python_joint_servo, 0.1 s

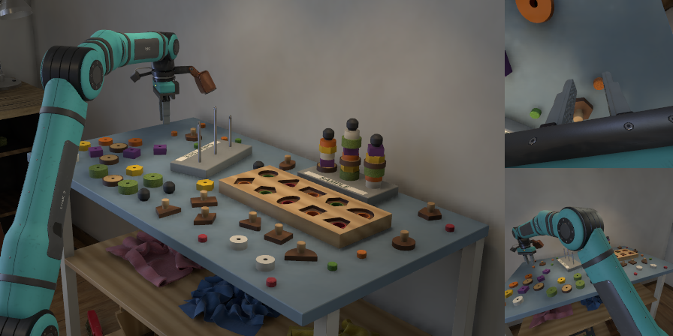R joints -57 28 71 0 81 57, 531 732 882, 0 0 -100, 0 100 0, 36. Camera 119 -1397 1512, 29 89 -34, 95 -31 1
arm.servo_j([-1.000, 0.484, 1.232, -0.003, 1.420, 0.998])
arm.gripper.move(0.036)

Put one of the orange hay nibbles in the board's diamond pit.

arm.servo_j([-0.981, 0.529, 1.165, -0.003, 1.442, 0.979])
